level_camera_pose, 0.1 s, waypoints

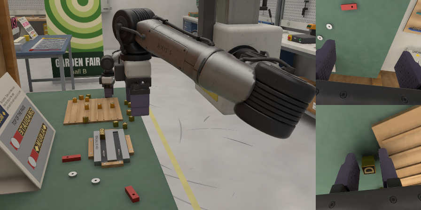R -267 527 1648, 0 100 0, -4 0 -100, 33. L -49 241 689, 0 100 0, 19 0 -98, 94. Base. Camera 551, 0 34 94, 100 0 0
R433632662500600500496500400033 L488560422500600500519500402094 B500500500

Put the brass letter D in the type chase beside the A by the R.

R433632662500600500496500400010 B501500500
